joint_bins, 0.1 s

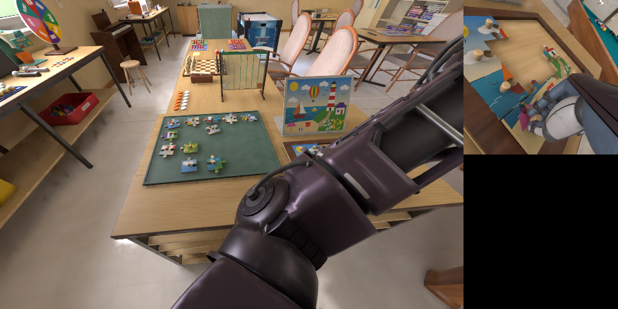R joints 40 141 -119 138 29 -51 165, -42 -484 36, 6 -2 -100, -64 -77 -3, 5, tips 12 30 105, 21 46 106, 5 48 105, -8 35 51, -18 34 46. Torso joints 590. Base. Head -60 48. Camera 88 -71 510, 34 -58 -74, -87 -50 0

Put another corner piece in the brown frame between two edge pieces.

129 127 128 128 128 127 128 0 128 128 128 128 128 128 128 128 128 128 128 128 128 128 128 128 128 128 128 128 128
